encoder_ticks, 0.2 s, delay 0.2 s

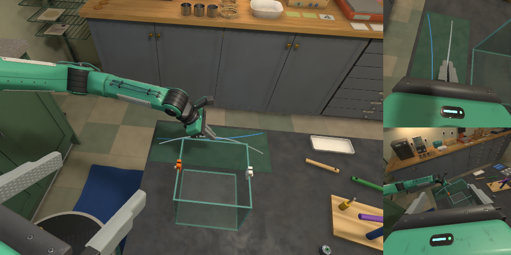R joints 59 52 -17 135 -98 74 19, 490 -173 1307, 61 69 -39, 76 -64 4, 110. L joints 51 28 -55 77 41 -56 -160, 790 162 866, 60 -23 -77, -36 -93 0, 3. Torso joints 675. Camera 563 -312 1546, 19 61 -77, 96 -27 2
2715,2639,1850,3580,939,2895,2263,110,2624,2362,1422,2925,2510,1412,225,3,675

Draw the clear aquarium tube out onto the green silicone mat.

2715,2639,1850,3580,939,2895,2264,110,2591,2338,1421,2869,2488,1465,206,0,674
